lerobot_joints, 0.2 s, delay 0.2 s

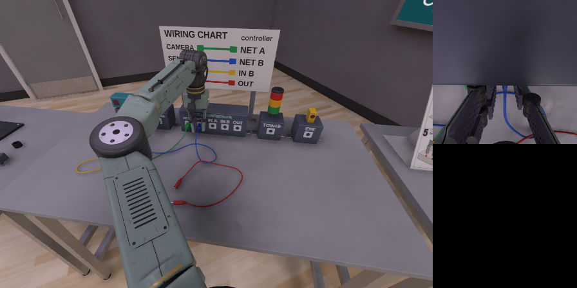R joints -42 100 87 60 -97 -97 -15, 864 124 57, 1 -1 -100, -6 -100 1, 23. Torso joints 568. Base. Camera 240 7 506, 76 6 -65, 8 -100 0
{"j1.pos": -41.8, "j2.pos": 99.9, "j3.pos": 86.6, "j4.pos": 60.1, "j5.pos": -97.3, "j6.pos": -97.1, "j7.pos": -15.4, "grip.pos": 19, "t1.pos": 567.7, "forward.pos": 0.0, "left.pos": 0.0, "turn_left.pos": 0.0}

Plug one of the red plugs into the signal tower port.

{"j1.pos": -41.7, "j2.pos": 100.0, "j3.pos": 86.6, "j4.pos": 60.0, "j5.pos": -97.3, "j6.pos": -97.3, "j7.pos": -15.4, "grip.pos": 22, "t1.pos": 567.7, "forward.pos": 0.0, "left.pos": 0.0, "turn_left.pos": 0.0}
